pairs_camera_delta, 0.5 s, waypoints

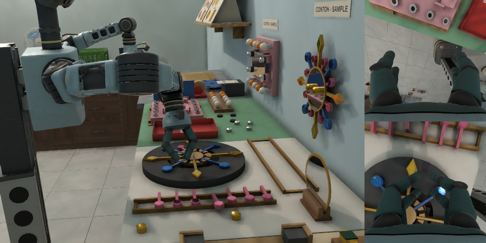R -3 101 1070, 14 98 -10, -97 12 -22, 17, tips 19 -16 131, 19 17 131, -19 16 131, -19 -16 131. L -232 -219 1657, 4 96 29, 34 26 -91, 112, tips 19 66 131, 19 -66 131, -19 -66 131, -19 66 131. Base. Camera 488, -4 -96 -29

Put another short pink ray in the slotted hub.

R: position x=-12 y=+60 z=-137 rotation rx=+8.5 ry=+7.9 rz=+4.3 grip=+1 thumb thumb_x=+0 thumb_y=+0 thumb_z=+0 index index_x=+0 index_y=+0 index_z=+0 middle middle_x=+0 middle_y=+0 middle_z=+0 ring ring_x=+0 ring_y=+0 ring_z=+0 | L: position x=+0 y=+0 z=-1 rotation rx=+0.2 ry=+0.0 rz=+0.0 | base forward=+0 left=+0 turn_left=+0.0
